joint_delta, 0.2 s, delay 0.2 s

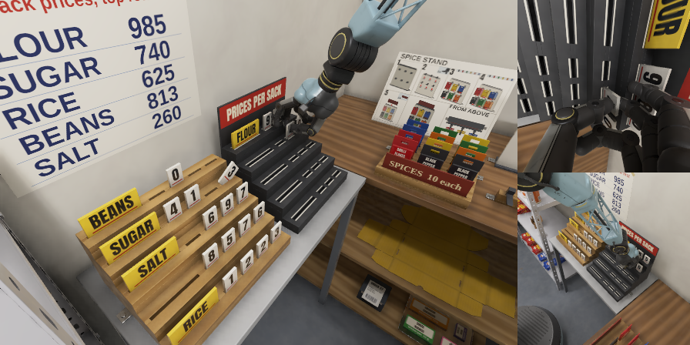R joints 63 51 20 102 3 5 -40, 628 -538 963, 45 -15 -88, 85 -24 47, 0, tips 0 4 167, 30 50 178, 0 28 179, -30 -25 119. Torso joints 658. Camera 456 195 1364, 29 -74 -61, -93 -37 1

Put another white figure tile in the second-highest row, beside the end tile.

R511506511496497505494501t500500500i500500500m500496499r500500500
